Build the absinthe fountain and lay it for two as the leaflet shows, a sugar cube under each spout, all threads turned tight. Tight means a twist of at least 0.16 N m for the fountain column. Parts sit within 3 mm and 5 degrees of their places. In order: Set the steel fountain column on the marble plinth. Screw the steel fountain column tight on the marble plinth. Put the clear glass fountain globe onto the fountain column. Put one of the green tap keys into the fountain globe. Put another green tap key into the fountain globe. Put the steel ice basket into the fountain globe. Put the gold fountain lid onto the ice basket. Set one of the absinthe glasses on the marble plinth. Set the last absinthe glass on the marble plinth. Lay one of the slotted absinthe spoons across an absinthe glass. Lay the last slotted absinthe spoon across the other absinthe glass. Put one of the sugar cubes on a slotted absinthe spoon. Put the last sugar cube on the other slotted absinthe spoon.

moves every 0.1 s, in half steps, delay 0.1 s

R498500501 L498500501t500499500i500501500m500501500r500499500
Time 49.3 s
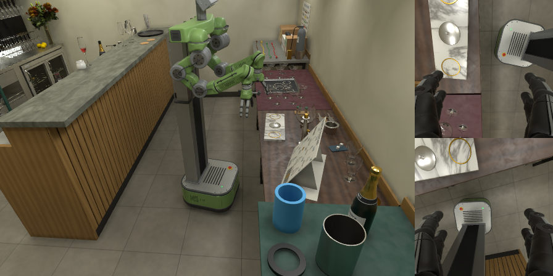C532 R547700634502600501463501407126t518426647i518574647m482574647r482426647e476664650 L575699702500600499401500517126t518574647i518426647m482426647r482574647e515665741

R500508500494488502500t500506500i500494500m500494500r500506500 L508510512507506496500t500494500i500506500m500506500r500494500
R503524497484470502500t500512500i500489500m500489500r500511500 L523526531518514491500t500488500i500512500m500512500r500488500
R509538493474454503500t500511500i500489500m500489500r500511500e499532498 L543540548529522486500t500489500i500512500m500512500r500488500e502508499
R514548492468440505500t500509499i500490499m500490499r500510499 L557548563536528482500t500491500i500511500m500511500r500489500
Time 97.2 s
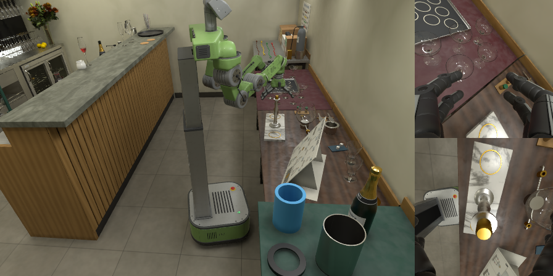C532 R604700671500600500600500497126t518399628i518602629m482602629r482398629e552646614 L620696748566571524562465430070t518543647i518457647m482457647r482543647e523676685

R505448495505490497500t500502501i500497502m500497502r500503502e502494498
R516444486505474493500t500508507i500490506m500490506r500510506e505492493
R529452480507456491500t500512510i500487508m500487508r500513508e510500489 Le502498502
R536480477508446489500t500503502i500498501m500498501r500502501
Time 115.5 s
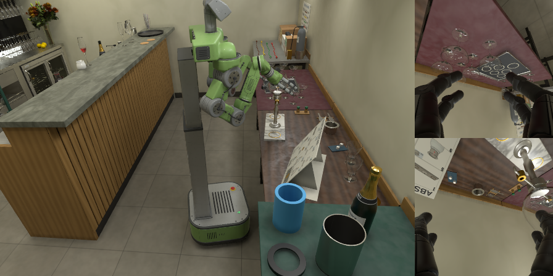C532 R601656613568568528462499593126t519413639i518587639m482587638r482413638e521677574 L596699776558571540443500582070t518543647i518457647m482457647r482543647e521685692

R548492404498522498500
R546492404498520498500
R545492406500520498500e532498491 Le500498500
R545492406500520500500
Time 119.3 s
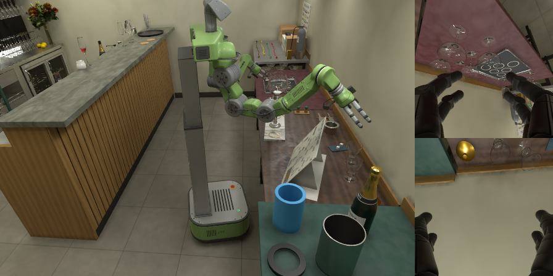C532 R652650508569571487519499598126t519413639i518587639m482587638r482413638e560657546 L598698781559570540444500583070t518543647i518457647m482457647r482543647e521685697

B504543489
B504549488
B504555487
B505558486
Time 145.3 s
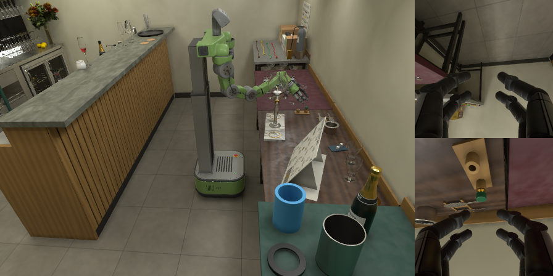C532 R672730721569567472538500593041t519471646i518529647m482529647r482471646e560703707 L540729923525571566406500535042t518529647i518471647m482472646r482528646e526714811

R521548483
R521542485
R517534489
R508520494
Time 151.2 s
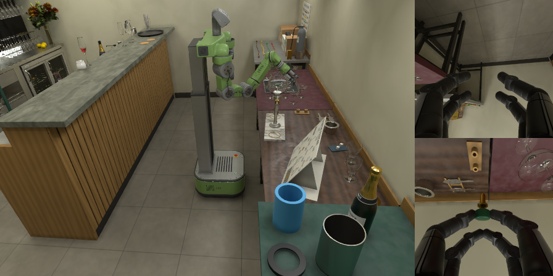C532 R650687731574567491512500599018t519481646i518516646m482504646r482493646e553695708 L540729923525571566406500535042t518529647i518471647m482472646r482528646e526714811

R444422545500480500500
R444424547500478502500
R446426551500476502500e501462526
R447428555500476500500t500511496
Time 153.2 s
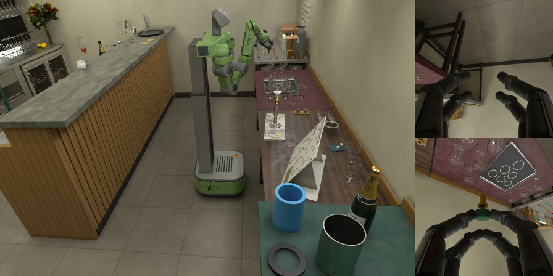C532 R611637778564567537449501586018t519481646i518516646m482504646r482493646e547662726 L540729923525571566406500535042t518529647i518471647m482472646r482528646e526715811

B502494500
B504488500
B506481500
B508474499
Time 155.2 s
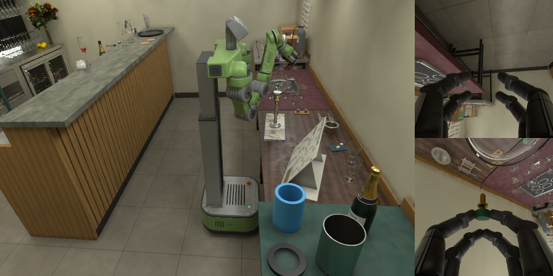C532 R629637673565567536450501587018t519481646i518516646m482504646r482493646e564662626 L559729819525571566407500536042t518529647i518471647m482472646r482528646e543714711

B519436499
B518439499
B517443499
B516447499
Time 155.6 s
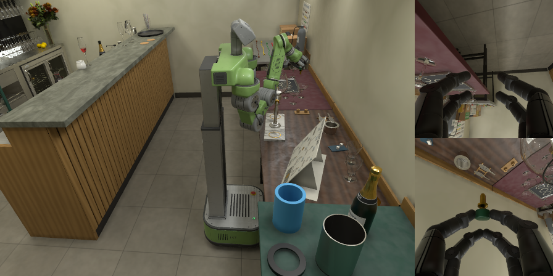C532 R633637644565567536451501587018t519481646i518516646m482504646r482493646e568662597 L564728790526571566407500536042t518529647i518471647m482472646r482528646e548715682

B515452499
B513457499
B511462499
B509468500
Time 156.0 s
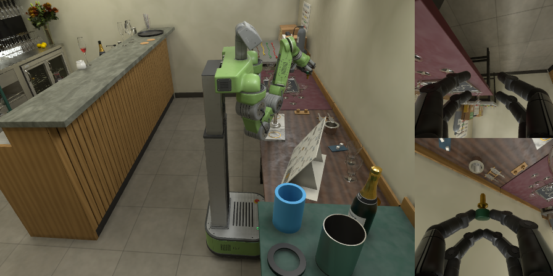C532 R637637623565567536451501587018t519481646i518516646m482504646r482493646e571662575 L568728770526571566407500536042t518529647i518471647m482472646r482528646e551714660

B508474500
B506481499
B504488499
B502494500
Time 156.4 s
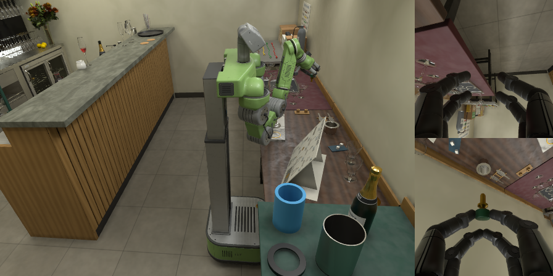C532 R638637612565567536451501587018t519481646i518516646m482504646r482493646e573662563 L570728759526571566407500537042t518529647i518471647m482472646r482528646e553714648

hold
hold
hold
Ri500486495
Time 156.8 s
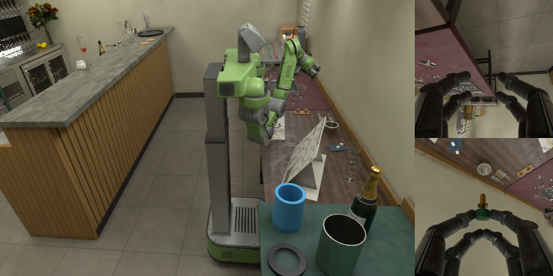C532 R638637612565567535451501587018t519481646i518516646m482504646r482493646e573662561 L570729759526571565407500537042t518529647i518471647m482472646r482528646e554714646

hold
hold
hold
hold
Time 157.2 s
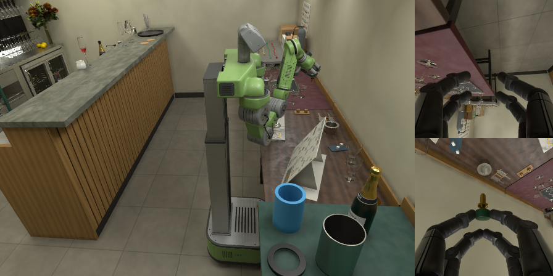C532 R638637612565567536451501587018t519482646i518516646m482504646r482493646e573662561 L570728758526571566407500537042t518529647i518471647m482472646r482528646e554715646

R496522506500490500500
R495548514500480500500
R490568523500470500500
R480574529500464500500
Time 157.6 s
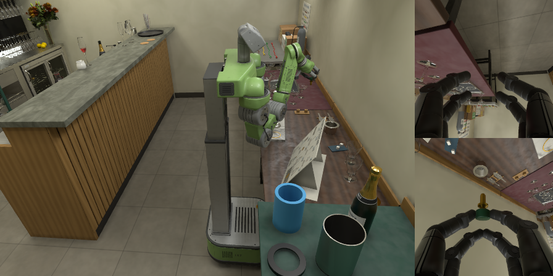C532 R638644615561567542443502582018t519482646i518516646m482504646r482493646e573666560 L570729758526571565407500537042t518529647i518471647m482472646r482528646e554715646

R464574537500460500500
R451570542500458500500
R441562544500458500500
R433554545500458500500
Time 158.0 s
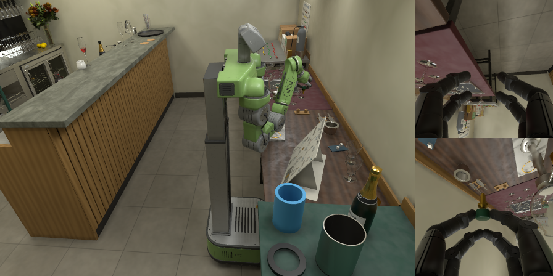C532 R629659623547567558421502561018t519482646i518516646m482504646r482493646e571679556 L570729758526571566407500537042t518529647i518471647m482472646r482528646e554714646

R425548543500458500500
R423540542500460500500
R423532540500464500500
R428526537500468502500
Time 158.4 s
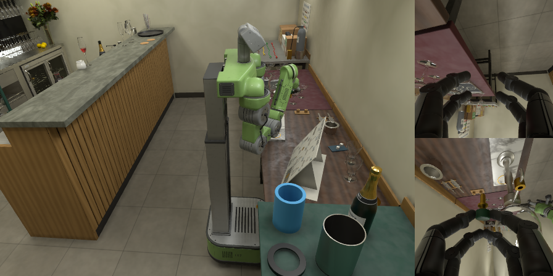C532 R613669633528567569407503536018t519482646i518516646m482504646r482493646e566687554 L570729758526571566407500537042t518529647i518471647m482472646r482528646e554714646

R438518530500474502500e489514509 Le500498502
R450514524498480500500
R463510517500484500500
R475504510500490500500
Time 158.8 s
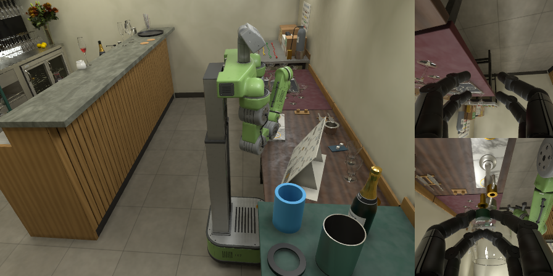C532 R600673640515568572402503519018t519482646i518516646m482504646r482493646e563691555 L570729758526571565407500537042t518529647i518471647m482472646r482528646e554714646

R484502503500494500500
R490500501
hold
hold
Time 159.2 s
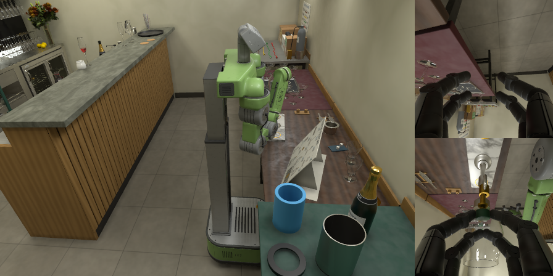C532 R597674641513568573401503515018t519482646i518516646m482504646r482493646e562691555 L570729758526571566407500537042t518529647i518471647m482472646r482528646e553714646

R500500498
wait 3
R499500508
R499502518
R500502524
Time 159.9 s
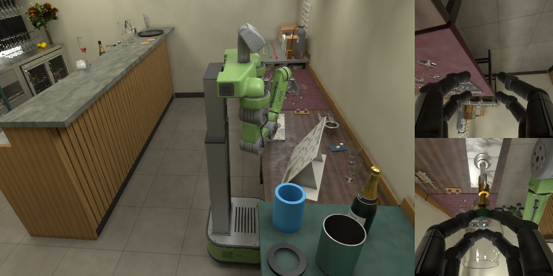C532 R597674643513568573401502515018t519482646i518516646m482504646r482493646e562691555 L570728758526571566407500537042t518529647i518471647m482472646r482528646e554714646

R502502522502500500500
R501504512
R500506502
R498506496
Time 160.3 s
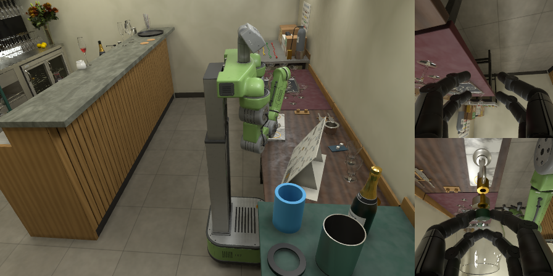C532 R598675647512567573401502515018t519482646i518516646m482504646r482493646e562691558 L570729758526571565407500537042t518529647i518471647m482472646r482528646e554714646

R498508496
R498508498
R500508498
R500506498
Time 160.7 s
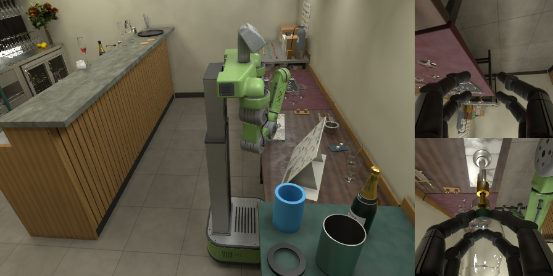C532 R598677647513567573401502515018t519482646i518516646m482504646r482493646e562692557 L570729758526571566407500537042t518529647i518471647m482472646r482528646e553714646

hold
R498500498
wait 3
R500500498
R500504498
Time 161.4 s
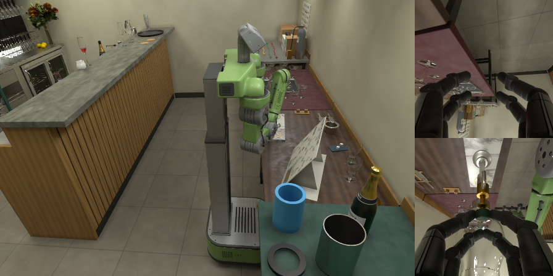C532 R598678647513567573401502515018t519482646i518516646m482504646r482493646e562693557 L570729758526571565407500537042t518529647i518471647m482472646r482528646e553714646

R498508498
R498512496
R498512496
R500510498
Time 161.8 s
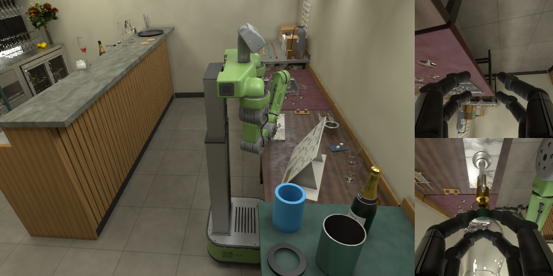C532 R598680647513567573401502515018t519482646i518516646m482504646r482493646e561694556 L570729758526571565407500537042t518529647i518471647m482472646r482528646e553714646

R500508498
R500506498
R498504498
hold
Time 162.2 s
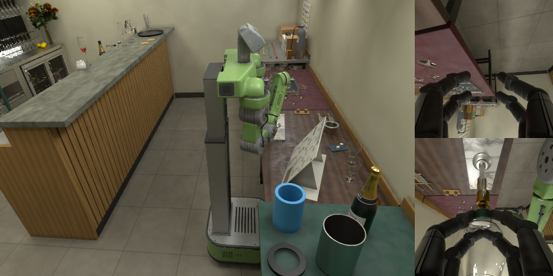C532 R598682647513567573401502515018t519482646i518516646m482504646r482493646e561695556 L570729758526571565407500537042t518529647i518471647m482472646r482528646e553714646

Rt500506498i500492497m500491496r500508496
Rt500501500i500499500m500499500r500501500
Rt500499500i500501500m500501500r500499500
Rt500498500i500501500m500502500r500499500
Rt500498499i500502499m500502499r500498499
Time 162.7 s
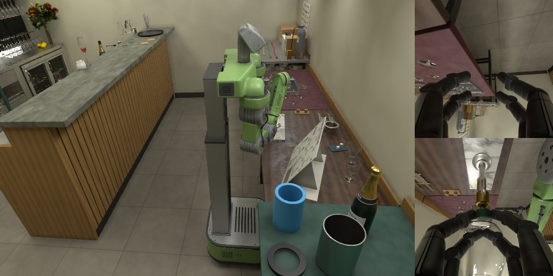C532 R598682647513567573401502515021t519481646i518518647m482505647r482492647e561695555 L570729758526571566407500537042t518529647i518471647m482472646r482528646e553714646

Rt500497500i500502500m500502500r500498500
Rt500492500i500508500m500512500r500487500
Rt500488500i500512500m500522500r500481500
Rt500492500i500509500
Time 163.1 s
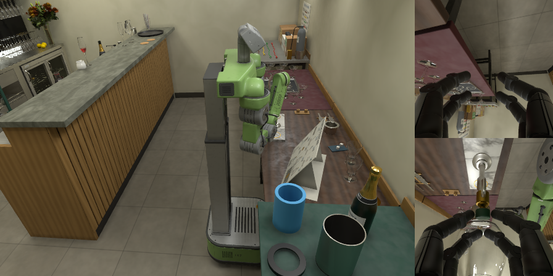C532 R598682647513567573401502515028t519476646i518521646m482509647r482488647e561695555 L570729758526571566407500537042t518529647i518471647m482472646r482528646e553714646

Rt500497500i500504500r500490500
Rt500502500
hold
hold
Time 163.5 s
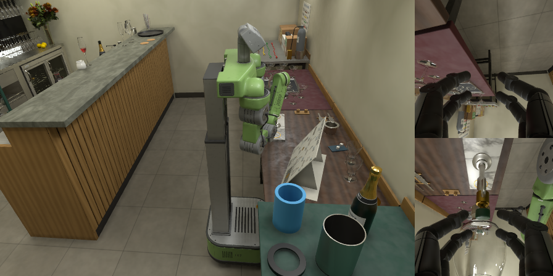C532 R598682647513567573401502515043t519469646i518529646m482528646r482472646e561695555 L570729758526571566407500537042t518529647i518471647m482472646r482528646e553714646

hold
R502486476 L498474506
R511472455500502500500t500497500i500504500m500504500r500496500 L499448514
R534468443500504500500t500491500i500509500m500510500r500490500 L501428520
R558470446498506502500t500486500i500515500m500515500r500485500 L502418524
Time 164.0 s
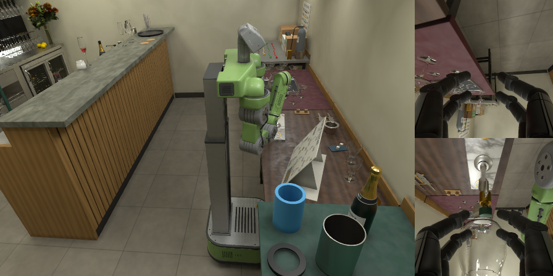C532 R599679642513567573401502515043t519470646i518529646m482529646r482471646e561694554 L570723760526571566407500537042t518529647i518471647m482472646r482528646e553712649

R579478456498508502500t500484500i500517500m500517500r500483500 L502408528
R594486465498510500500t500483500i500518500m500518500r500482500 L502404530
R598494473498512500500t500483500i500519500m500518500r500482500 L502404528
R599498479500512500500t500481500i500519500m500519500r500481500 L502404528
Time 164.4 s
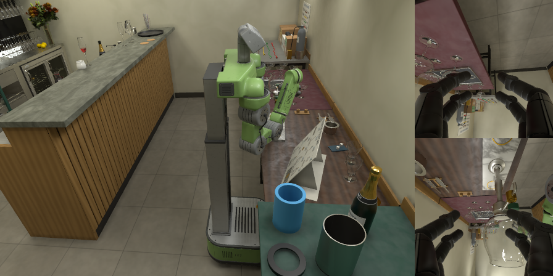C532 R615675633516568572402502521080t519452646i518547647m482548647r482452647e569690551 L570705766526571566407500537042t518529647i518471647m482472646r482528646e554703661

R599506483500514500500i500514500 L502408526
R599512487498516500500 L500416522
R596524495498520500500 L499430518
R590536502498524500500 L499444514
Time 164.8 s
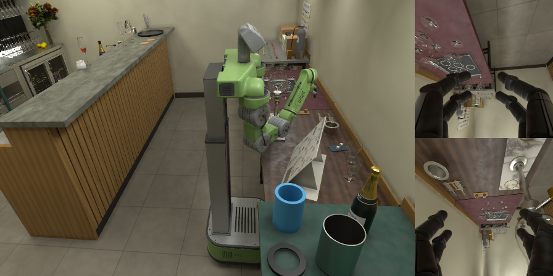C532 R637676629522569569405501530117t519433646i518567647m482566647r482434647e579686552 L571686772526571565407500537042t518529647i518471647m482472646r482528646e554690672

R579552512496530500500 L499468508
R568566521496534500500 L498488502
R558576526496534500500
R554578524496532500500
